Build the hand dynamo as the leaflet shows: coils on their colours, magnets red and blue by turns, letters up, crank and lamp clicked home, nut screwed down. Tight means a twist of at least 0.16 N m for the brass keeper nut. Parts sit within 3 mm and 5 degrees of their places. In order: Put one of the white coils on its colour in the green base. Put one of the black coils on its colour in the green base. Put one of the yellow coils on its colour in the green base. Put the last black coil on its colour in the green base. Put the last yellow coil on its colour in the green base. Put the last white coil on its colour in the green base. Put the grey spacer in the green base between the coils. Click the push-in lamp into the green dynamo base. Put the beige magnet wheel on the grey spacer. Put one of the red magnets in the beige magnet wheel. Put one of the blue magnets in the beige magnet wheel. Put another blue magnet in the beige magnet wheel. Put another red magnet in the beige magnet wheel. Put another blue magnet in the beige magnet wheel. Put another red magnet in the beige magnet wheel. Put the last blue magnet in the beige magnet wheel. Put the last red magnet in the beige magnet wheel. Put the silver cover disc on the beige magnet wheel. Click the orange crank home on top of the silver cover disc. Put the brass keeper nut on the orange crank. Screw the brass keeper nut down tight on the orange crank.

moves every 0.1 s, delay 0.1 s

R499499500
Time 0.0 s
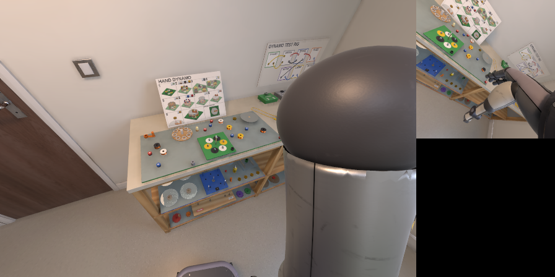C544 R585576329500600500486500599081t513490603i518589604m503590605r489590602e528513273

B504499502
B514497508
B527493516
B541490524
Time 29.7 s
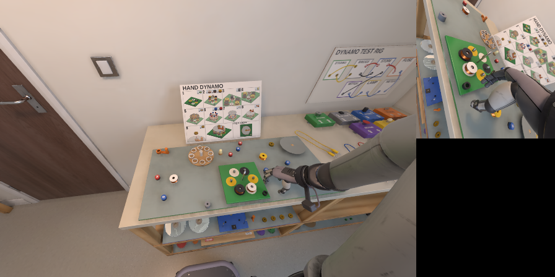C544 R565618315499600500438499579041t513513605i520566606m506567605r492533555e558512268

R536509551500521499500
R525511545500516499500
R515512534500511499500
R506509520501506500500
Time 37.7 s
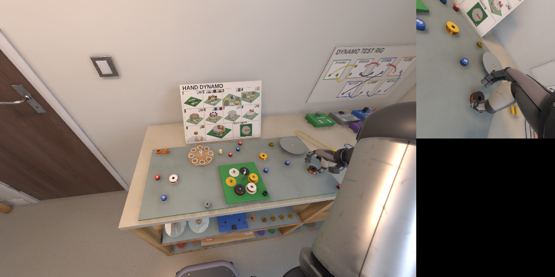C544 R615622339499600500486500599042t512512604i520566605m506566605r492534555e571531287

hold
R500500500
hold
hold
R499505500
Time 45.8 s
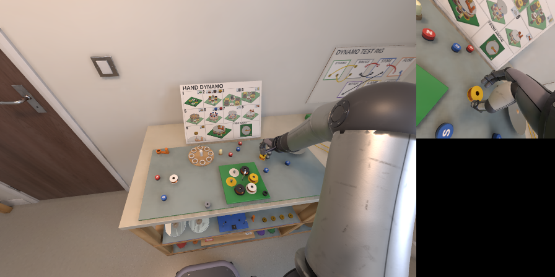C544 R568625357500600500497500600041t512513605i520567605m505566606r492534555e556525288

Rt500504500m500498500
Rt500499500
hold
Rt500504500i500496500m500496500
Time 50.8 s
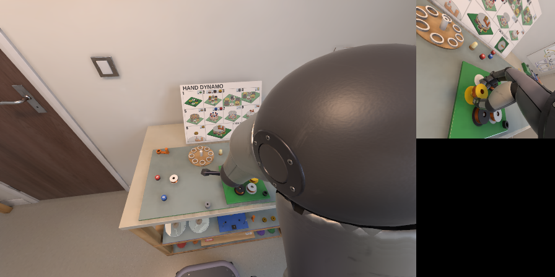C544 R526621324500600500542500591029t512519604i520560605m505560605r492536547e521512266

hold
R499500499
R499501499e506500503
R499503498e510500507
R499505499e512501510
R499506499e512502512
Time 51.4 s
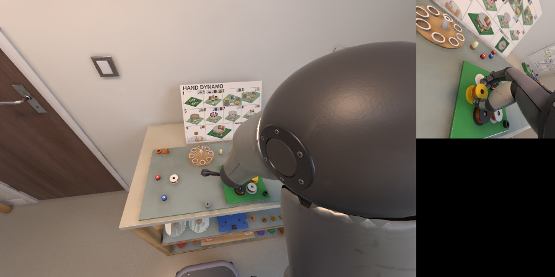C544 R526621324500600500541500591029t512519604i520560605m505560605r492536547e522512267

R499507500e510503512
R499507500
R499508500
R499507499t500504500i500498500m500498500
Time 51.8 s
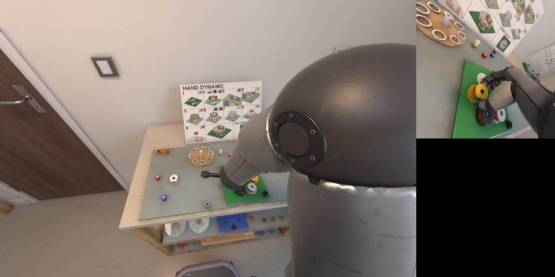C544 R526624324500600500541500591029t512519604i520560605m505560605r492536547e526513270

Rt500501500i500499500m500499500
Rt500499500i500501500m500501500
Rt500497500i500503500m500503500
Ri500504500m500503500
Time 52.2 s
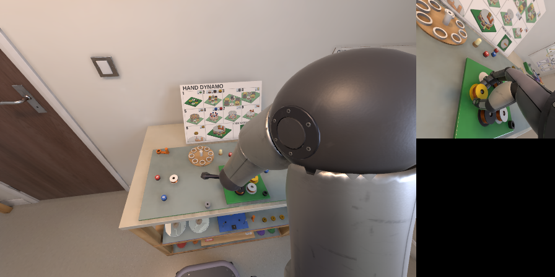C544 R526625324500600500541500591031t512518604i520561606m505562605r492536547e526514273

hold
Rt501498500r500499502
Rm500501500r500499504
Rt501498500r500499504
Rr500499505
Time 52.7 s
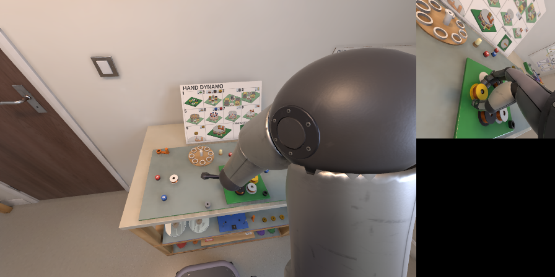C544 R526625324500600500541500591037t513515604i520565606m505564605r492535549e527514273

Rr500499505
hold
hold
R497492501500499500500
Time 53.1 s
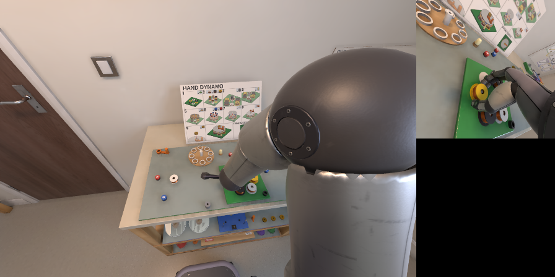C544 R526625324500600500541500591038t513514604i520565606m505565605r492534555e527514273

R492486504500497500500t500498500i500502500m500502500e500494487
R476481510500492500500e506494490
R459482516500486500500e504497496
R443486519500481500500e498502503
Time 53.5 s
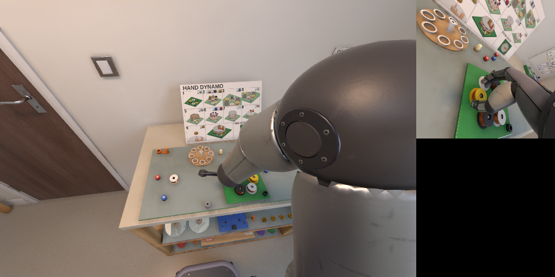C544 R522621325500600500537500593041t513512604i520566606m505566605r492534555e527512270

R433490519500477500500e499506512
R428494514500475500500e496509516
R426497509500475500500e491511516
R426501503500475500500e490514518
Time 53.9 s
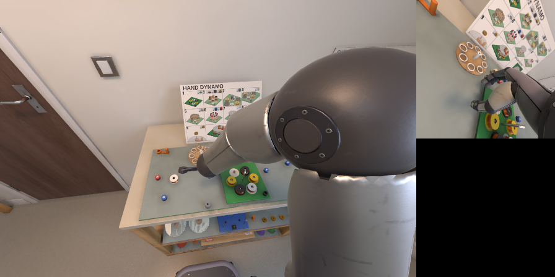C544 R502619331501600500514500599042t513512604i520567605m505567605r492534555e526513272

R425503498500475501500e490516520
R427506492500475501500e486517518
R433508489500477501500e485518519
R446511487501482501500e488518519
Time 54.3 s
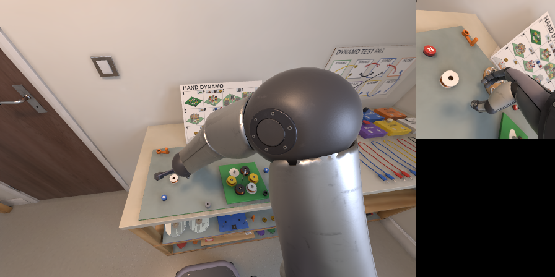C544 R479619330501600500487501599042t513512604i520567605m505567605r492534555e523518278

R461512489501487501500e491516516
R478509493
R490505496
hold
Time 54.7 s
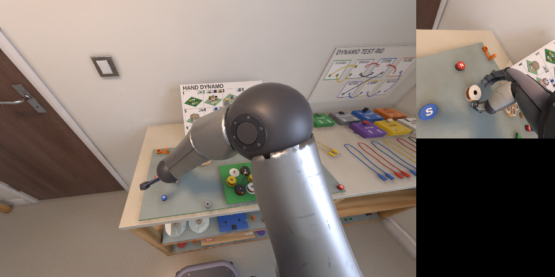C544 R467623327500600500473500596042t513512604i520567605m505567605r492534555e519523283

hold
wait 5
R501500500
hold
hold
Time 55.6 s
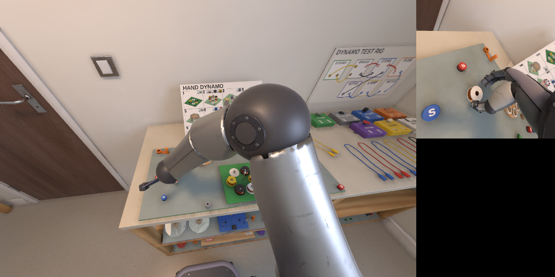C544 R466623327500600500472500596042t513512604i520567605m505567605r492534555e519523283

hold
hold
R500505499
R499510499t500501500
R500513499t500505500i500497500m500497500
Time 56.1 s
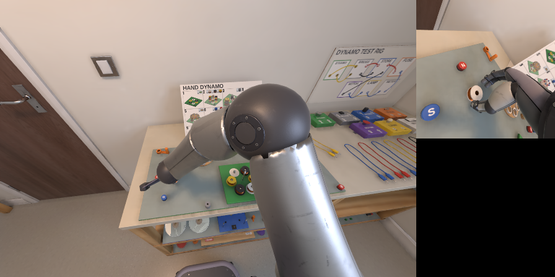C544 R467624327500600500472500596042t513512604i520567605m505567605r492534555e519523283

R499511500t500502500
Rt500504500
R500503500t500499500
Rt500499500
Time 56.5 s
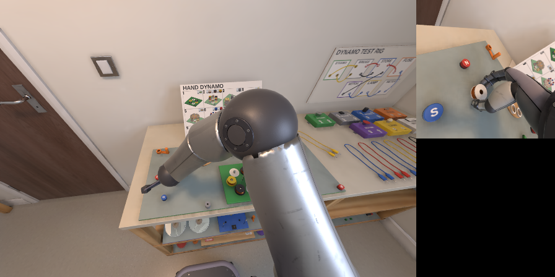C544 R466627327500600500472500596036t513516604i520564606m505564605r492534555e517525285

Rt500503500i500495500m500496500
Rt500504500i500494500m500495500
Rt500504500i500494500m500495500
Rt500499500i500499500m500495500
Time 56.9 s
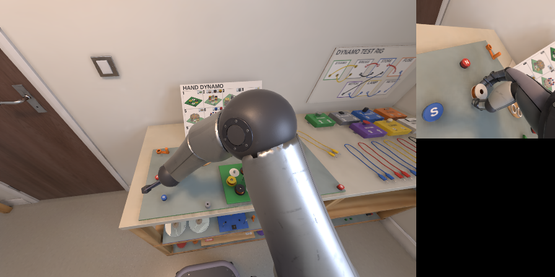C544 R467628327500600500472500596031t513517604i520560606m505560605r492534555e517526285

Rt500501500i500498500m500499500
Rt500506499i499496499m500498499
R500498499t501511499i499495499m500498499r500500497
R501492499m500497499
R505485500i500495499m500496499
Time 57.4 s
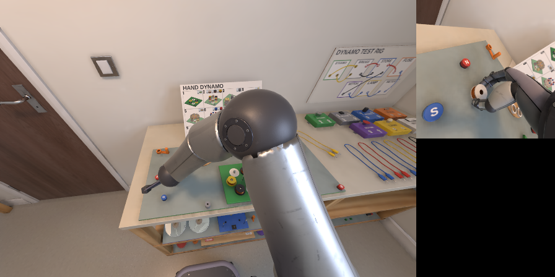C544 R467628327500600500473500596029t513517604i520559606m505559605r492534554e517526285

R519479502i500494499r500500498
R535476504r500500498
R551478506r500500498
R560481507
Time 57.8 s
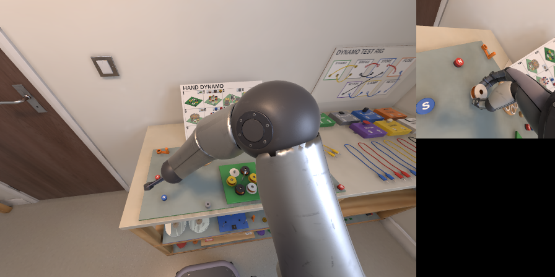C544 R471622327500600501473499596029t513517605i520558606m505558605r492534551e522522283

R565486507t501509498r500500498
R566490507499499500500
R567494506
R567497506r500501499
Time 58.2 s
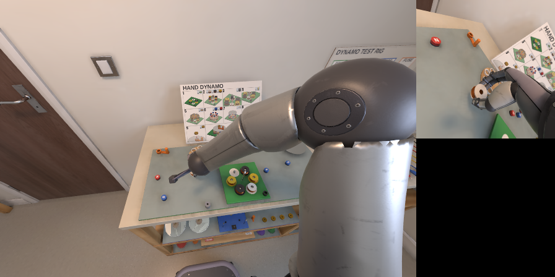C544 R490617330500600500472499596029t513517605i521558606m505558605r492534549e538516280

R568499506
R567501507500500499500e553504489
R565504507e550507490
R560507506r499501499e545510491
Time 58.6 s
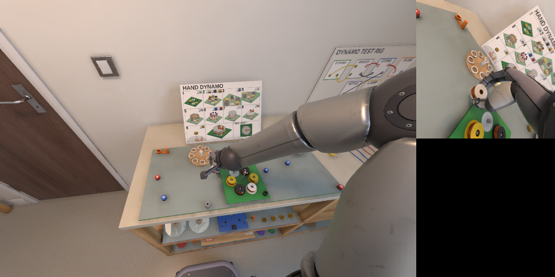C544 R512616332499600500472500596029t513517605i521558606m505558605r492535548e555516277

R547510505e536511494
R533511503e527511498
R518508502e516508501
Re508504501
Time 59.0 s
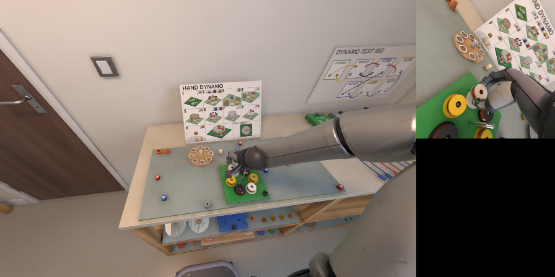C544 R528619334500600500472500596029t513517605i521558606m505558605r491536547e568519275

hold
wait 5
R498499499
hold
hold
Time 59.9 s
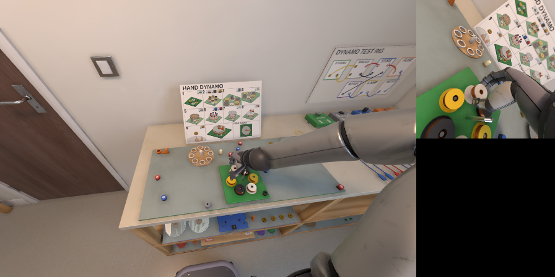C544 R531621335500600500472500596029t513517605i521558606m505558605r491536547e570521275

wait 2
R499500500
R499501500
R499503501
R499504500
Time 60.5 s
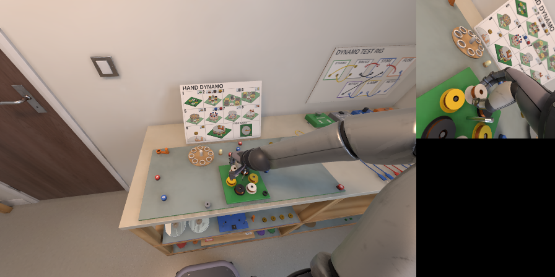C544 R530621335500600500472500596029t513517605i521558606m505558605r491536547e570521276

R499506500
R499506500
R499507500
R499507500
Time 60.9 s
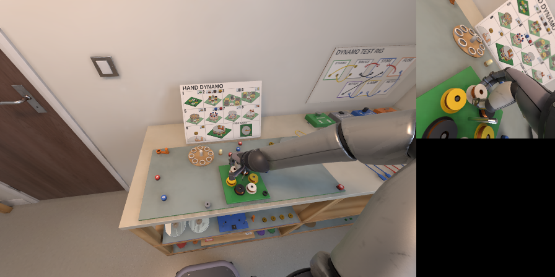C544 R530623335500600500472500596029t513517605i521558606m505558605r491536547e571522277

R499507500t501506499i499497499m500498499
Rt500501500i500499500m500499500
Rt500499500i500501500m500501500
Rt500498500i500503500m500503500
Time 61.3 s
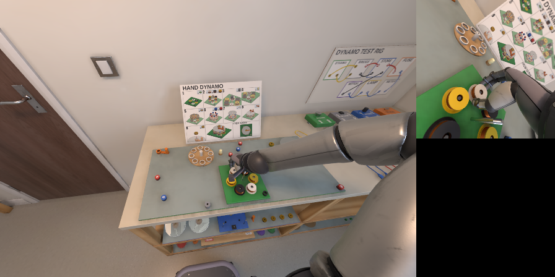C544 R530625335500600500472500596030t513516605i520559606m505559605r491536547e573525279

Rt500497500i500504500m500504500
Rt500496500i500507500m500506500r500500501
Rt500497500i500505500m500504500r500499504
Rt500499500i500502500
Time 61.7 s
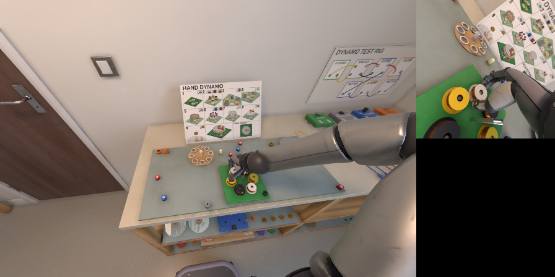C544 R530625335500600500472500596039t513513605i520564606m505564606r491536548e573525279

Rt500501500r500499505
Rr501499504
Rr501499504
hold
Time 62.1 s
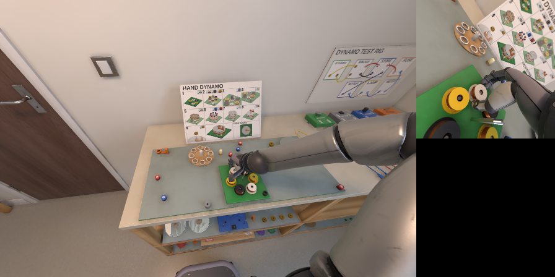C544 R530625335500600500472500596040t513513605i520565606m505565605r492534553e573525279

hold
R498492498500499500500
R496485495500496500500t500505500i499495500m500495500
R488481485500485500500i499494500
R479481475500474500500t500502500i500498500m500499500
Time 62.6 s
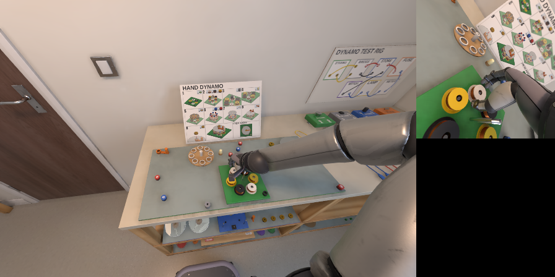C544 R530623335500600500471500596038t513514605i520564606m505564605r492533555e572523278

R471485465500464500500t500507499i500496499m500497499r500500499
R467489461500459500500t500502499i500498499m500498499r499500500
R465494458500457500500t500506499i500496499m500496499r500500499
R464498457500456500500t500499500i500501500m500500501r500500501
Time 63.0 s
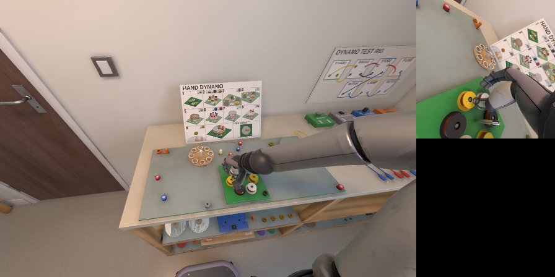C544 R523618326500600500442500581027t513520604i520559605m505560605r492533555e570518272

R464501457500456500500m500501501
R464503457499456500500
R465506459499457500500
R467509461499460500500
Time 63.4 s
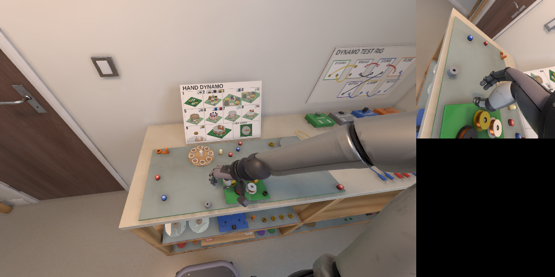C544 R512618313500600501411500545027t513520604i520559605m505560605r492533556e570518272

R474512469500467500500
R481512477500477501500
R489509487500486501500
hold
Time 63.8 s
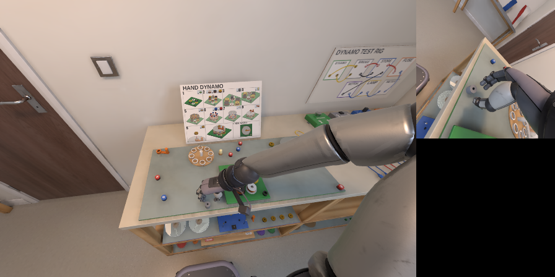C544 R503621302501600500400501508028t513520604i520560605m505560606r492533556e567521278

hold
hold
hold
R499506500
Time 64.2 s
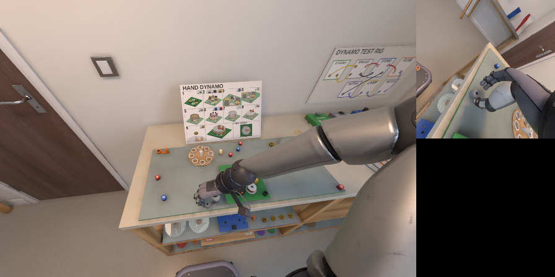C544 R502623300500600500400500502028t513520604i520560605m505560606r492533556e567522280

R499511499t500502500i500497500m500497499
R499513499t500503500i500499500r500500499
R499511500t500502500i500498500m500498500r500501500
Rt500502500m500499500
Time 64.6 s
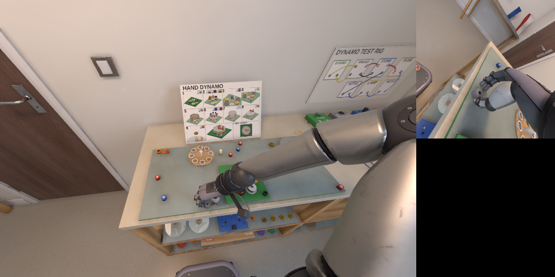C544 R502626300500600500400500502024t513522604i520558605m505557605r492533555e567524282

Rt500500501
Rt500503500i500499500m500498500
Rt500502500i500498500m500497500r500499500
Rt500505500i500496500m500496500
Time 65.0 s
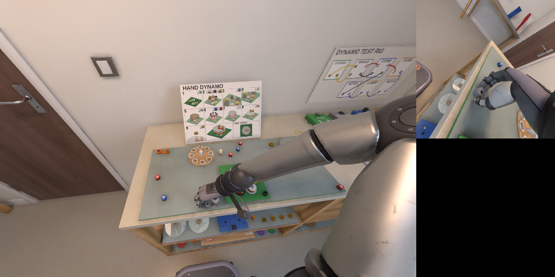C544 R502627300500600500400500502021t513523604i520557605m505556605r492534556e568526284

Ri500496500m500495500
Rt500504500i500496500m500495500
Rt500499500i500496500m500501500
Rt500505499i500499500m500499499
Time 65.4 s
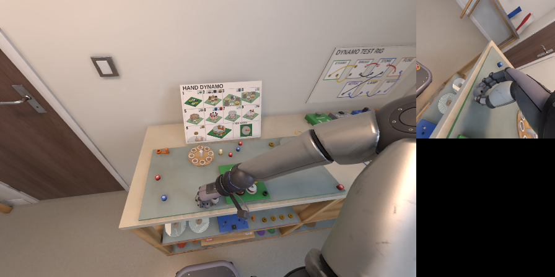C544 R502627300500600500400500502015t513525605i520553605m505553606r492533556e568526284

Rt501509497i499498499m500497498r500500498
Rt500507498i500500499m500497499
R499498500i500498499r500500497
R500491500
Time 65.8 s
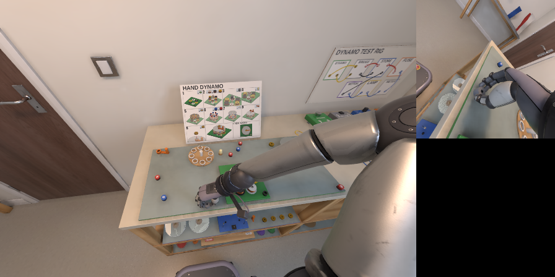C544 R502627300500600500400500502015t513526604i520554605m505553605r492533554e568526284

R502480501500501499500m500496499r500500498e493482481
R510466507500503499500r500501498e494472465
R520455514500505500500e495467453
R533452523500508500500t501506499e501472449
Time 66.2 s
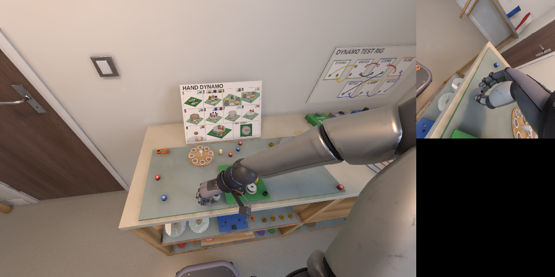C544 R503621301500600500400500504015t513526604i520553605m506553605r492534551e567521279

R543456529500510500500t501507499i499497500r500501499e504480455
R544468529499510499500t501508498i499497499r500501498e500486468
R540479527499509499500i499496499m500496498e474483481
R534486524500507500500e463484491
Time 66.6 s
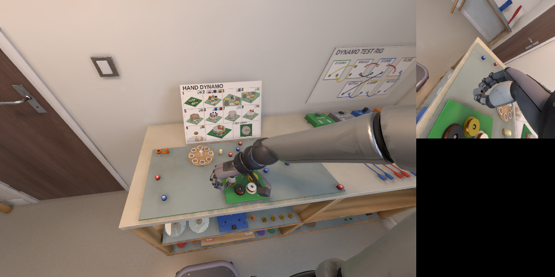C544 R516608310500600500401500514014t513527605i520553605m506553605r492535549e567514265

R533488525501507500500r500500499e469488497
R539491530501509500500e488497504
R546496532501511500500e503504510
R542503529500510499500e509508513
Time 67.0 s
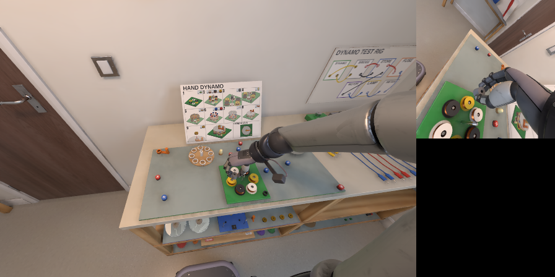C544 R528604319499600500403499522014t513527605i520553605m506553605r492535548e559510263

R531508522500507499500e510509513
R517507512e507507510
hold
hold
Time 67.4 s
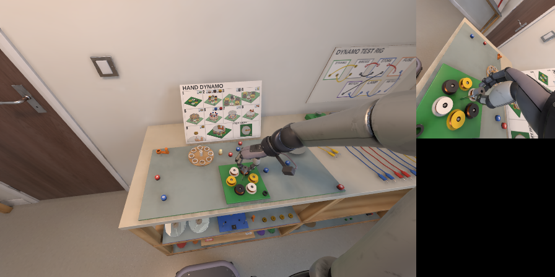C544 R537606325500600500404500530014t513527605i520553605m506553605r492535548e562512266

R500500500
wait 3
R500501499
R500503499
R500505499
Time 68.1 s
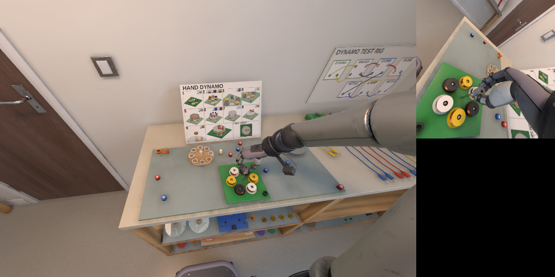C544 R538606325500600500405500530014t513527605i520553605m506553605r492535548e562513267

R499506500
R499507500
R499507500
R500508499
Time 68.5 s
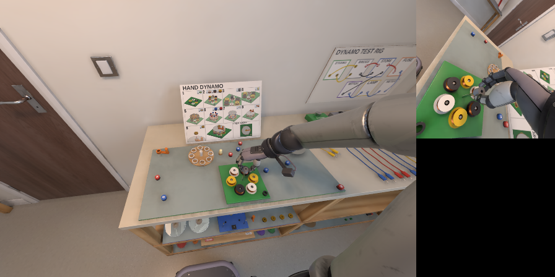C544 R538609325500600500405500530014t513527605i520553605m506553605r492535548e563513268

R499508499
R499507499
R499507500
R499507500
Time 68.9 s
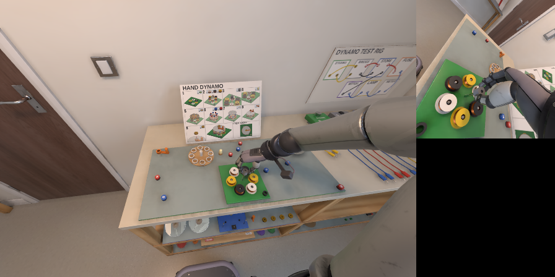C544 R538611325500600500405500530014t513527605i520553605m506553605r492535548e564515270

R499507500
R499507499
R499507499
R499508499
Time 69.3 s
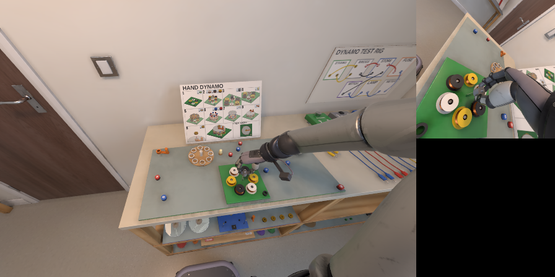C544 R538614325500600500405500530014t513527605i520553605m506553605r492535548e565516271

R499508500
R499508500
R499507500
R500507500
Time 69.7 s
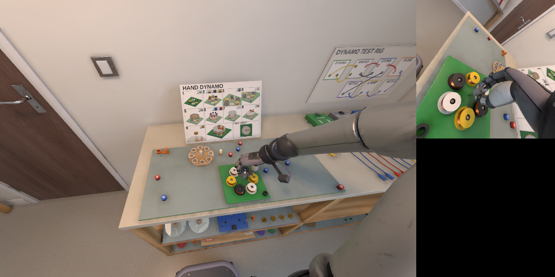C544 R538616325500600500405500530014t513527605i520553605m506553605r492535548e566517272

R500507499
R499507499
R499507499
R499507500
